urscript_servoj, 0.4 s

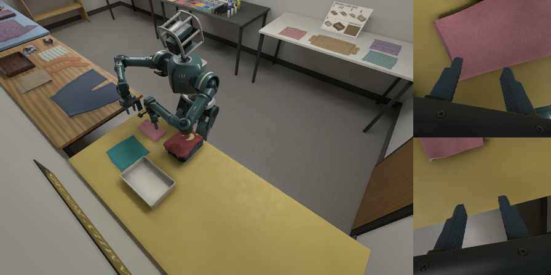R joints 89 60 -93 121 84 -85 -28, 402 -236 110, 8 0 -100, 100 -2 8, 42. L joints 74 14 -83 108 73 -98 61, 365 -11 82, 5 1 -100, -50 -87 -3, 51. Torso joints 365. Base. Camera 841 890 1125, -47 -41 -78, -64 76 -2
servoj([1.5462, 1.0469, -1.6198, 2.1046, 1.4585, -1.4799, -0.4914]) # right
rq_move(157) # right
servoj([1.2885, 0.2479, -1.4530, 1.8816, 1.2697, -1.7057, 1.0719]) # left
rq_move(138) # left
set_torso([0.365])
set_base([0.000, 0.000, 0.0000])

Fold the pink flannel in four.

servoj([1.2388, 0.1481, -1.4426, 1.7308, 1.2351, -1.6984, 1.3110]) # left
rq_move(129) # left
set_base([0.000, 0.000, -0.0001])
